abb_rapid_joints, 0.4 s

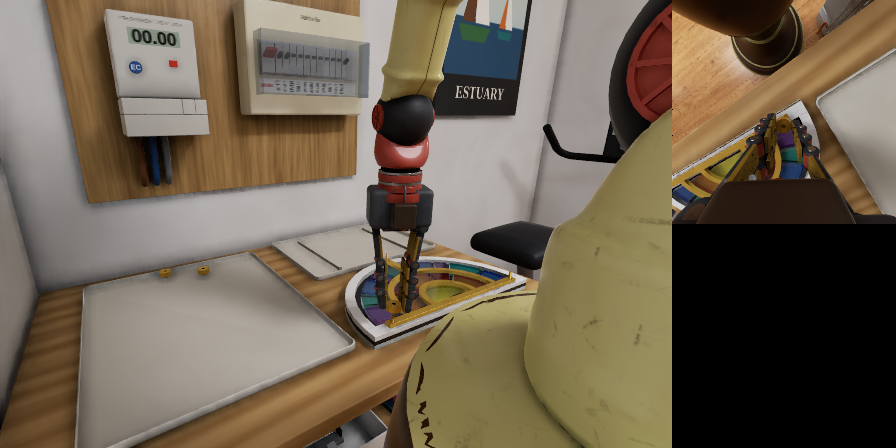R joints 36 -1 46 115 -1 19 -164, 325 -216 81, 0 -1 -100, 78 63 -1, 23. Torso joints 292. Base. Camera 92 251 361, 57 -76 -30, -80 -60 0
MoveAbsJ [36.2,-0.9,46.3,115.0,-1.1,19.5,-164.2], vmax, fine, tool0;
g_MoveTo 23.1;
Set_torso [292.3];
Set_base [0.0,0.0,0.0];

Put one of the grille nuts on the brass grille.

MoveAbsJ [36.2,0.2,47.1,114.4,-1.2,18.2,-164.1], vmax, fine, tool0;
g_MoveTo 14.9;
